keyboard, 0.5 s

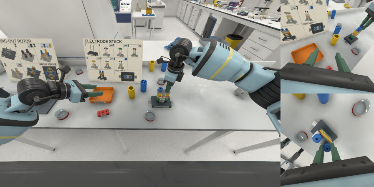R 154 368 360, 0 100 0, 52 0 85, 22. L -218 341 323, 58 57 57, 70 0 -71, 56. Base. Head 0 49. Camera 500, 0 75 66, 100 0 0

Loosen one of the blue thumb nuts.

R> q59 x22
